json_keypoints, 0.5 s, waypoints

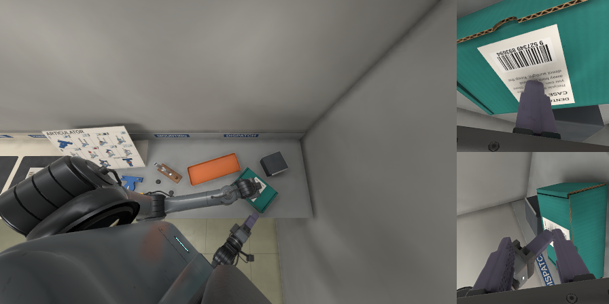R 250 -71 169, 94 0 -35, -35 0 -94, 47. L 383 -3 96, 37 -21 -90, 50 87 0, 0. Base. Camera 201 37 952, 26 23 -94, 67 -74 0
{"right": {"points": [137.5, -71.2, 210.5, 261.7, -71.6, 200.7, 238.4, -71.4, 137.4]}, "left": {"points": [339.0, 21.9, 204.6, 388.4, 5.4, 96.0, 378.5, -12.0, 96.0]}, "base": [0.0, 0.0, 0.000]}

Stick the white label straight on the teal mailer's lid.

{"right": {"points": [137.6, -71.0, 210.3, 261.8, -71.5, 200.5, 238.6, -71.4, 137.3]}, "left": {"points": [305.5, 21.4, 215.3, 355.2, 5.7, 106.6, 344.4, -13.2, 106.6]}}
